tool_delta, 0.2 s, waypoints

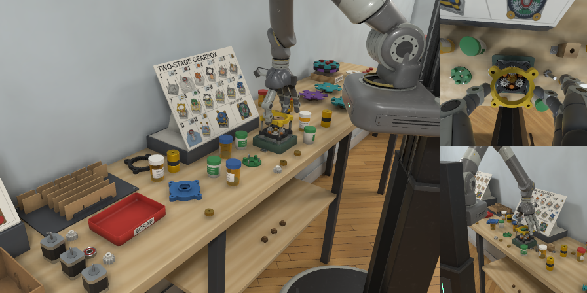R 216 524 1355, 2 100 1, 62 -2 78, 86, tips 0 -58 176, 30 100 175, 0 51 178, -30 95 176. Base. Camera 647, 1 44 90, 100 -1 0

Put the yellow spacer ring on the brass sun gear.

R500500506500501500485t500517499i500500500m500477497r500500500 B500500500
